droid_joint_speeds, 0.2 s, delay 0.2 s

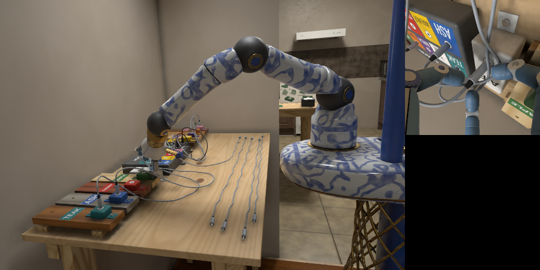R joints -39 61 -29 76 -33 42 -11, 691 66 72, 44 -59 -68, 55 77 -32, 32, tips 0 -19 133, 28 18 136, -16 9 132. Torso joints 579. Base. Camera 249 987 395, 25 -94 -23, -97 -24 -6

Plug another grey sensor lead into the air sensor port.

[0.05, -0.16, 0.05, 0.24, -0.15, -0.32, -0.25, 0.80, 0.000, 0.000, 0.000, -0.022, -0.016, -0.008, 0.000, 0.000, 0.000, 0.000, 0.000, 0.000, 0.00]
